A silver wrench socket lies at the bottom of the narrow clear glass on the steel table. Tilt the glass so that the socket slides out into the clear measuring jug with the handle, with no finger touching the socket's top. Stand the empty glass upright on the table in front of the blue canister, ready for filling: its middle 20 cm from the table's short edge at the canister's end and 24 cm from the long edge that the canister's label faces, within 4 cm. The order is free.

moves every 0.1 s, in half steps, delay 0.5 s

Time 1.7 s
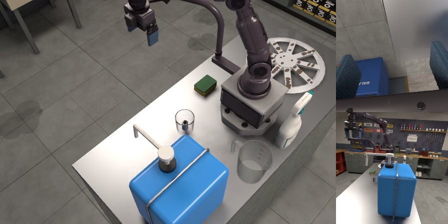C555 R468686459500600500569500428094e542647454

hold
R502506498501502496500
R506518497501506492500
R511534493502512484500
R518550488505518478500
R520560484506522472500
R522562485504524470500
R522564485504524470500
R522564485506522471500
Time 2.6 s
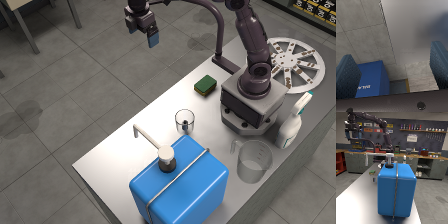C555 R469688459504600501567498426094e542647454

R520562484506522471500
R520562484504524470500
R522562483504524470500
R520560482506522471500
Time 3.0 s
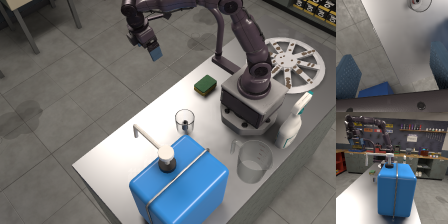C555 R473701456525597501552488415094e537649453

R520560482504522470500
R520560484504524472500
R520560484506524472500
R520560482506522471500
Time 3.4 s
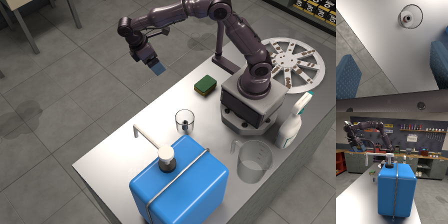C555 R478715452547589498532482407094e529653452

R518558482504522470500
R518558482504524470500
R518558484506524472500
R516558484506522472500
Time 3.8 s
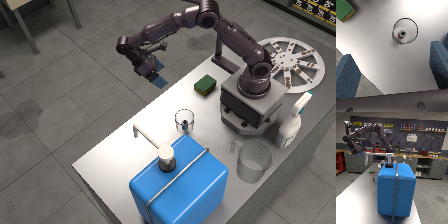C555 R482729448564576492511480403094e521660451

R516556482504522470500
R516556482504524470500
R516554484506524472500
R514552486505522474500
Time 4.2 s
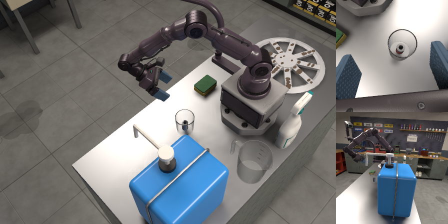C555 R487742444578560482489484402094e512669450

R512542487503516480500
R507528491502512486500
R505516495501508492500
hold
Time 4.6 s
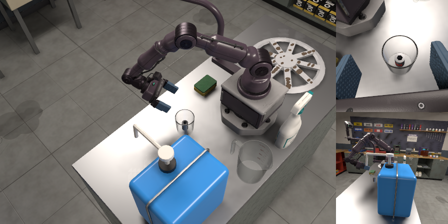C555 R490754441585543469469492405094e504680451

hold
R500502500
R502510498
R504524497
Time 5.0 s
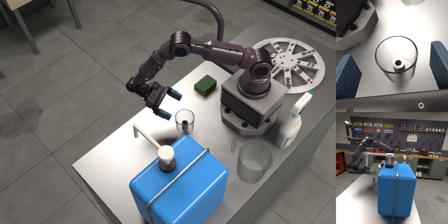C555 R492762438586531460458500409094e499689452

R509546495
R511562493
R517570490
R522570489
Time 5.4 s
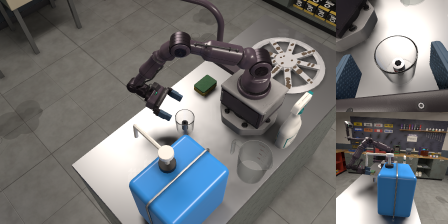C555 R493763438586531459457500410094e499690452

R528556486
R530538484
R526520487
R517510492
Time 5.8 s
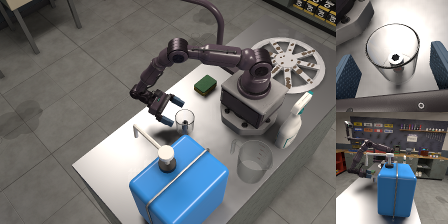C555 R495774437586531459457500410094e497697451

hold
R502500500
R500500500500500500460
R500500500500500500460
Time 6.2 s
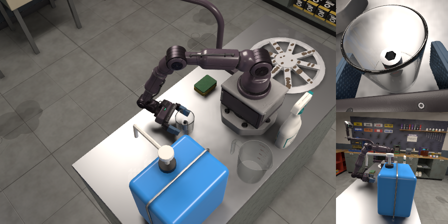C555 R501785434586531459457500410094e495704450

R500500500500500498460
R500500500500500498490
R500500500500500500490
R500500500500500500490
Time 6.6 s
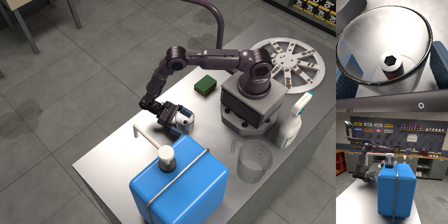C555 R502786433586531459457500410090e495704449

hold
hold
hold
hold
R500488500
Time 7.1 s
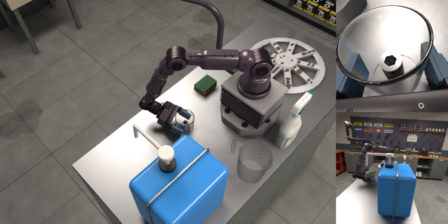C555 R502786433586531459457500410076e495704449

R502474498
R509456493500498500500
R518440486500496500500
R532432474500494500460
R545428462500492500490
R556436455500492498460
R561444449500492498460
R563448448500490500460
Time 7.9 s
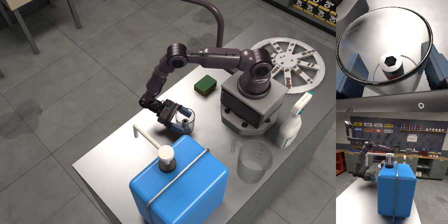C555 R503781432586531460458500409077e496699449

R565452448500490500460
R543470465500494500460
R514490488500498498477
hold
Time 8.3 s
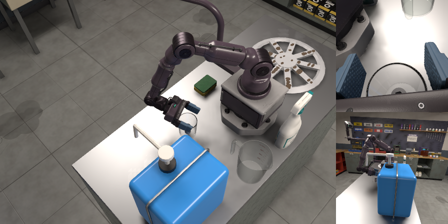C555 R513766425588531464463500407080e503683444

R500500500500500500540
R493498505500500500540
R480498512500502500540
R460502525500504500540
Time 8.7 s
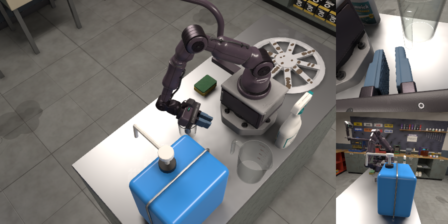C555 R525756415590532470469500405002e511672438

R441504539500506500540
R427508547500508500529
R421512550500508500500
R425518549500508500500
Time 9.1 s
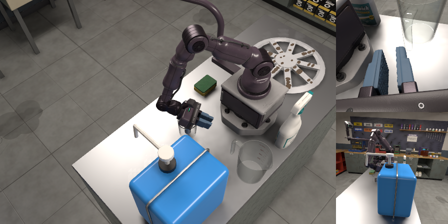C555 R525756415590531470469500405025e511672438

R432524544500508500500
R447524533500508500500
R467520522500506500500
R485514510
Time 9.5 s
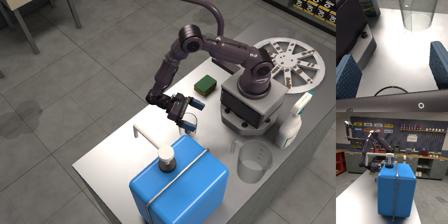C555 R515756421589531467465500406093e507676443

R496506503
hold
hold
R500510498
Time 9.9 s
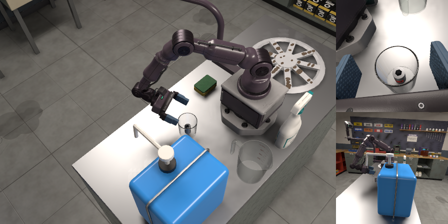C555 R499761431587531462460500409094e501686449

R502526496
R507546495
R511562493
R515570492
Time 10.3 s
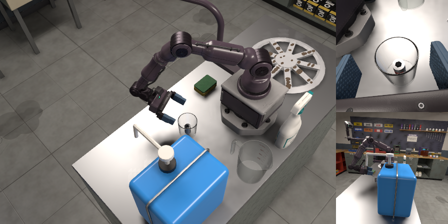C555 R496763433586531460458500409094e500688450

R519570490
R526556487
R530538484
R526522487
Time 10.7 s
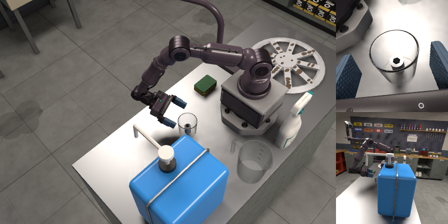C555 R497770433586531460458500409094e498692449

R517510492
R508502497
hold
hold
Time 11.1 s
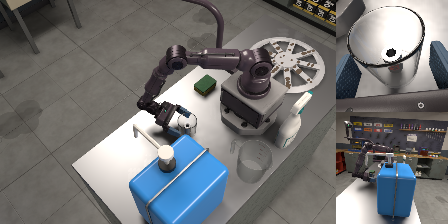C555 R501783431586531460458500409094e496702448

R500500500500500500460
R500500500500500500460
R500500500500500500460
R500500500500500500490
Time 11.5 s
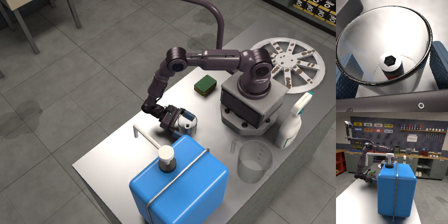C555 R505786429586531460458500409094e496703447

R500500500500500500490
R500500500500500500490
hold
hold
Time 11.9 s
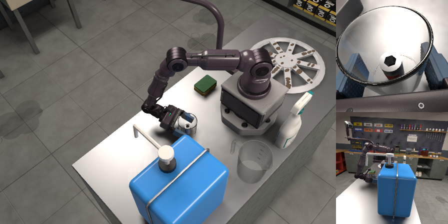C555 R505786429586531460458500409076e496703447

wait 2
R500488500
R502470498
R511448491500498500500
R522432483500496500500
R538422469498494500500
R554422459498490498500
R563428452500488498500
R567436446500490498500
R572442445500490498500
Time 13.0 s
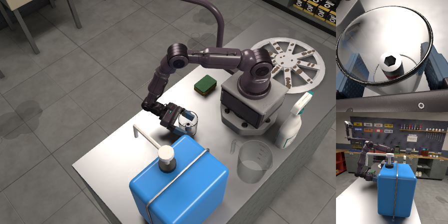C555 R506782428586531460458500409076e497697447

R572444445500490498500
R570444445498490500500
R565446448498492500500
R549458462
